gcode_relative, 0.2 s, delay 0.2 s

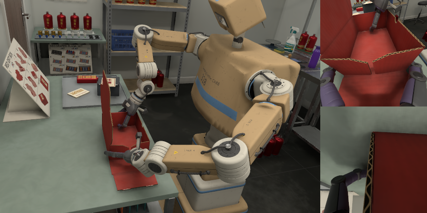R 456 -146 5, 51 0 -86, 0 100 0, 4, tips 0 -12 129, 0 9 128. L 445 70 23, 3 -87 -49, -100 2 -10, 126, tips 0 83 140, 0 -90 135. Base. Camera 640 884 685, -31 -83 -47, -95 30 10

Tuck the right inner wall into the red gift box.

T1 G91 G1 X0.0 Y0.0 Z0.0 A0.0 B0.0 C0.0 S18.8
T1 M100 (thumb) 0.0 -5.8 2.0
T1 M100 (index) 0.0 7.3 1.2
